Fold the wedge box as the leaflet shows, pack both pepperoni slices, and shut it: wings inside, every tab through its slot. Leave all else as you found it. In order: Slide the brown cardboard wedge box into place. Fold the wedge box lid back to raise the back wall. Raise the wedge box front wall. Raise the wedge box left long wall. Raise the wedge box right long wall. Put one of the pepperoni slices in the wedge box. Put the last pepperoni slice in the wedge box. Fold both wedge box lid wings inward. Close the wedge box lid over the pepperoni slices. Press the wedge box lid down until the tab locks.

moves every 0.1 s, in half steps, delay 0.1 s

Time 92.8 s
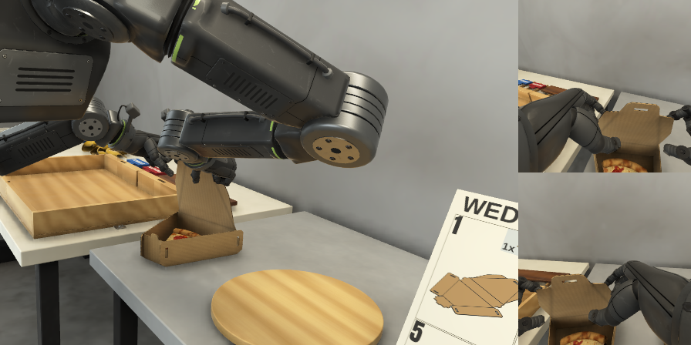C513 R479554477472570566588492546028t513512605i513567605m506537563r492533556l482533550e527513391 L458554493572569492482508402028t513488604i513433606m505463563r492466556l483467550e353553457

R468520466520540545500e441600442 L476518460462460469500
R464526464527546535500e417618440 L475526456473452465500e493492353
R464528464530548525500e394628433 L477530457485450468500e492484358
R470526468526544517500e381618431 L480528462493456472500e494480383
R480520478517532509500e405586445 L486520473498470481500e496484421
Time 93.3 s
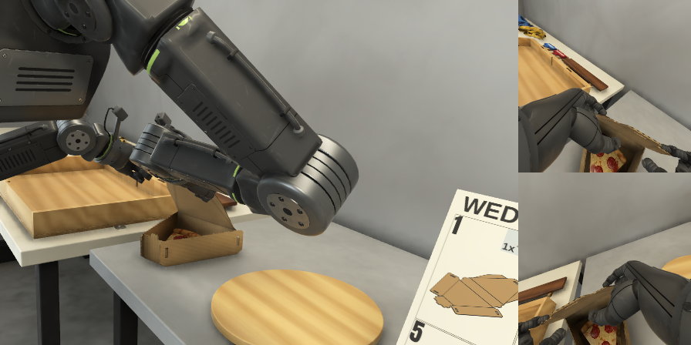C513 R473558472474551582597513522028t513512605i513568605m506537563r492533556l482533550e516531380 L454558485586551501509487401028t513488604i513433606m505463563r492466556l483467550e352553435

Ri500499500 L492510483499484488500
hold
hold
hold
Ri499500500
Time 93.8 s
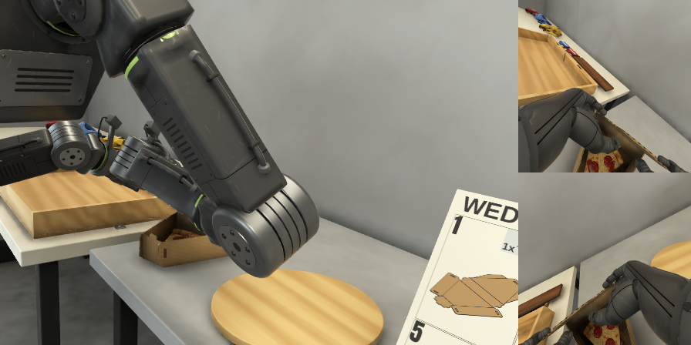C513 R471559470482546587598515513028t513512605i513567605m506537563r492533556l482533550e504542373 L453560483589545509517485403028t513488604i513433606m505463563r492466556l483467550e351551425

R498498497502502503500 L499498498497498500500
R499494498504508518500e480512485 L498494501484494492500e499504521
R500490500506514536500e460522473 L500490503466490483500e495508539
R498492497507520548500e438534460 L497492500457484478500e492506545
R494498492508524549500e421538455 L495500494454478478500e490504539
R490506487507524548500e417536456 L490506487457478481500e491502527
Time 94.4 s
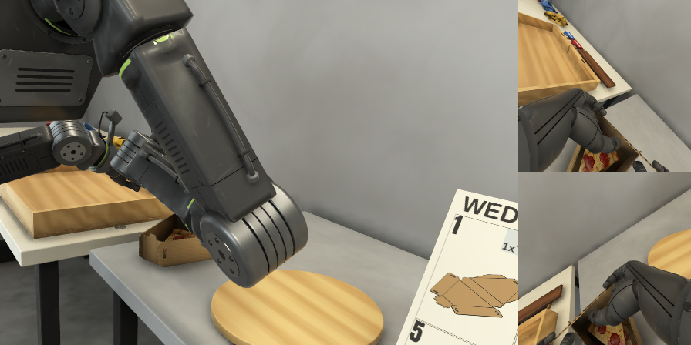C513 R471558470481541589596528508028t513512605i512567605m506537563r492533556l482533550e500545370 L454559483591541508520472406028t513488604i513433606m505463563r492466556l483467550e351552429

R489510486505522545500e421532461 L490508485458480485500e496500514
R489512486501514543500i500499500e433522464 L490512485459488487500
R489514489498504540500t502500500e450512466 L494512487461498490500
R491514495496486537500t504500500e477500465 L497512490464516493500t504501500i498501499
R493512498496470531500t506500500i498499500e501490466 L502510493468530495500t506501500
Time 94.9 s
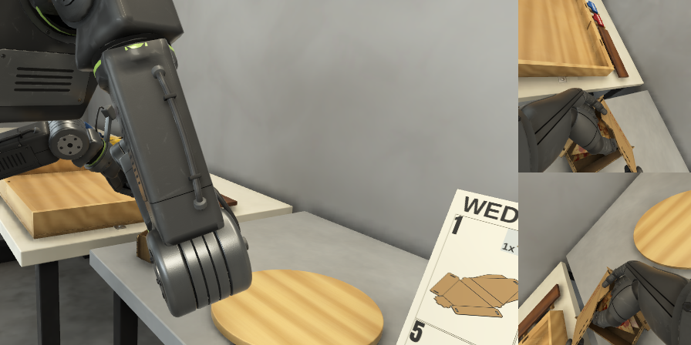C513 R470560468481533592583555498028t508511604i514567605m506537563r492533556l482533550e486550362 L452560481594533508526445421028t509488604i514432606m505463563r492466556l483467550e349552433

R496508501499472524500t507500500e511488476 L502506496476530496500
Rt507500500e512492486 Lt507502501i498503500
R497500500501490507500i498499500 L500500500i498504500
Ri498498500
R497500500
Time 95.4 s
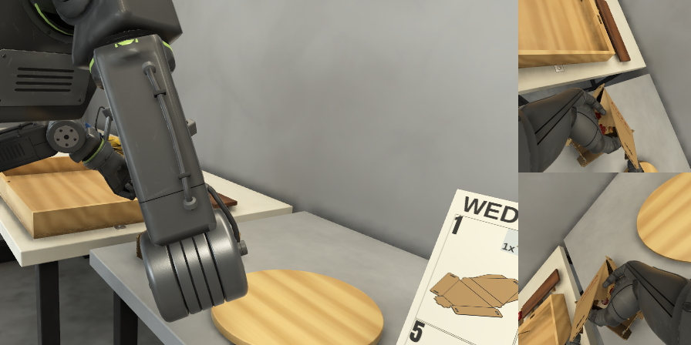C513 R469561468464530588574567507028t514512604i513568605m506537563r492533556l482533550e487549357 L452561480595530490514433427028t514489605i512432605m505463563r492466556l483467550e345551443

Rt499500500
R498500501500500500500t498500500 Lt501501500
Rt497500500 L500500497502500499500t500501500
R496498498499504488500i500498500e466512499 L498498497512498503500i500503501
R496496495497508474500e440520499 L493496498526494510500t499501500
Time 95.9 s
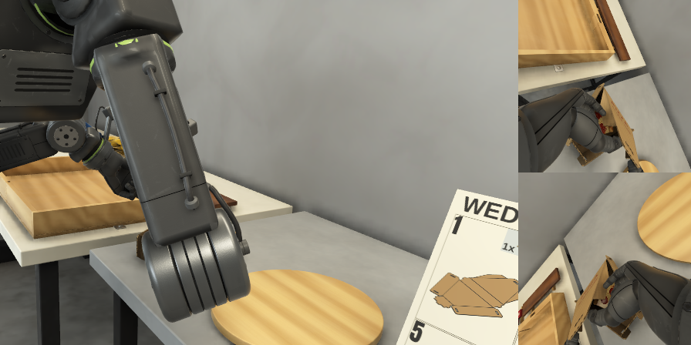C513 R469561467463530588574567508028t513512604i511567605m506537563r492533556l482533550e487548357 L452561480595530490513433427028t515489605i512433605m505463563r492466556l483467550e345551444

R497494492495500461500 L490494500535506516500t498500500
R501492492492482458500i501498499 L490492503539524520500i501502500
R506490495490458462500 L493492508533548522500
R510492500485436471500e615452514 L499492511525566521500e465466653
R515494503483424475500i501499500e640434519 L501494514519578521500e466448680
